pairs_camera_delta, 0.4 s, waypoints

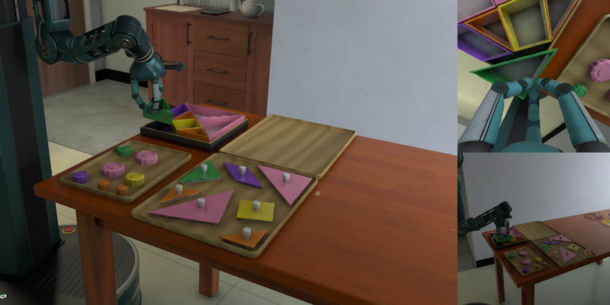R -219 -125 1352, 0 88 47, -47 42 -78, 0, tips 0 -10 152, 6 3 151, -6 3 151. Base. Camera 530, 4 -91 -40

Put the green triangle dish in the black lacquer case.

position x=+1 y=+0 z=+0 rotation rx=+0.0 ry=+0.0 rz=+0.1 grip=+20 thumb thumb_x=+0 thumb_y=+22 thumb_z=-14 index index_x=-25 index_y=-14 index_z=-20 middle middle_x=+25 middle_y=-15 middle_z=-21 | base forward=+1 left=+0 turn_left=+0.2
